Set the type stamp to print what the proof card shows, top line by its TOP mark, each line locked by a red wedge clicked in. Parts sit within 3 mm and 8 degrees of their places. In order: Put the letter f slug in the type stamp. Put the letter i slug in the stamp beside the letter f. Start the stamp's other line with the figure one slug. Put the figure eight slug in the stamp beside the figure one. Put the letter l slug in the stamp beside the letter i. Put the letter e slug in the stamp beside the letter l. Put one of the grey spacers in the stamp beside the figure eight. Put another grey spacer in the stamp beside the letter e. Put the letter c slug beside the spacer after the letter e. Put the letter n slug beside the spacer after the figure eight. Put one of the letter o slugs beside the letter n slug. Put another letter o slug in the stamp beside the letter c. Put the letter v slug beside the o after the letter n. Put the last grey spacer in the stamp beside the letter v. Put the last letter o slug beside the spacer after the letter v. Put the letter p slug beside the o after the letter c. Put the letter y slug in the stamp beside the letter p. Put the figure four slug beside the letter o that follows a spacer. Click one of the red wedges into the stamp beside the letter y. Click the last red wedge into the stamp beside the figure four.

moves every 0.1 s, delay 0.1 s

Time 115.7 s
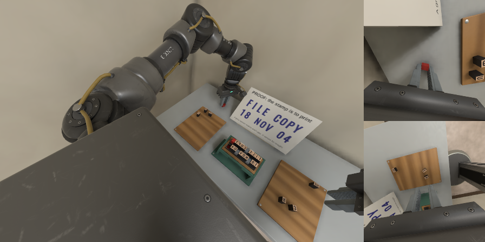C554 R590596256500600500428501431021e619504205 L558637381501600500405501468017e504538367

L500499500
L500496500
L499492499
L498481495
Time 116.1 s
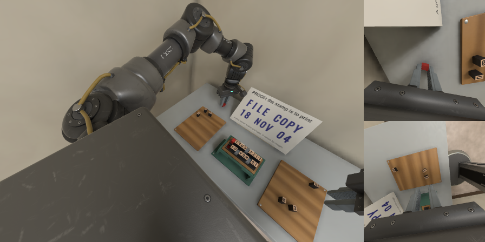C554 R590596256500600500428501431021e619504205 L558636381501600500405501468017e504538367

L497471488
L495462472500498500500
L491461456500496501500
L488464444500493501500
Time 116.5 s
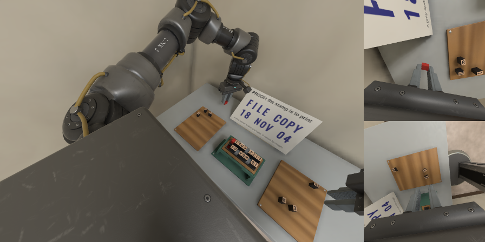C554 R590596256500600500428500431021e619504205 L556624373501600500406501466017e500530367

L487470440499491501500
L487475437499490500500
L487479436499489500500
L486482435499488501500
